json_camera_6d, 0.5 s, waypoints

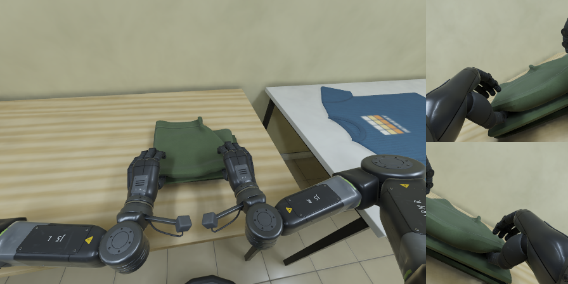R 29 55 502, -24 -6 97, -7 -99 -8, 36, tips 15 21 125, 21 72 125, 4 72 125, -13 73 122, -28 75 110. L -150 71 481, 1 -7 100, 10 99 7, 39, tips 15 -20 124, 21 -73 125, 4 -74 125, -12 -74 122, -28 -76 109. Base. Head -9 36. Camera 460, 3 -70 -71
{"right": {"position": [0.029, 0.055, 0.502], "rotation": [-0.967, 0.091, -0.238, -0.075, -0.994, -0.075], "gripper": 0.036, "thumb": [0.015, 0.021, 0.125], "index": [0.021, 0.072, 0.125], "middle": [0.004, 0.072, 0.125], "ring": [-0.013, 0.073, 0.122], "little": [-0.028, 0.075, 0.110]}, "left": {"position": [-0.150, 0.071, 0.481], "rotation": [0.995, -0.096, -0.014, 0.097, 0.993, 0.071], "gripper": 0.039, "thumb": [0.015, -0.020, 0.124], "index": [0.021, -0.073, 0.125], "middle": [0.004, -0.074, 0.125], "ring": [-0.012, -0.074, 0.122], "little": [-0.028, -0.076, 0.109]}, "base": [0.000, 0.000, 0.000], "head": [-0.151, 0.621]}

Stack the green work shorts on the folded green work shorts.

{"right": {"position": [0.029, 0.051, 0.502], "rotation": [-0.967, 0.091, -0.237, -0.075, -0.994, -0.075], "gripper": 0.050, "thumb": [0.015, 0.014, 0.125], "index": [0.021, 0.079, 0.125], "middle": [0.004, 0.079, 0.125], "ring": [-0.013, 0.080, 0.122], "little": [-0.028, 0.082, 0.109]}, "left": {"position": [-0.150, 0.067, 0.481], "rotation": [0.995, -0.096, -0.014, 0.097, 0.993, 0.071], "gripper": 0.050, "thumb": [0.015, -0.014, 0.124], "index": [0.021, -0.079, 0.125], "middle": [0.004, -0.079, 0.125], "ring": [-0.012, -0.080, 0.122], "little": [-0.028, -0.082, 0.109]}, "base": [0.000, 0.000, 0.000], "head": [-0.149, 0.621]}
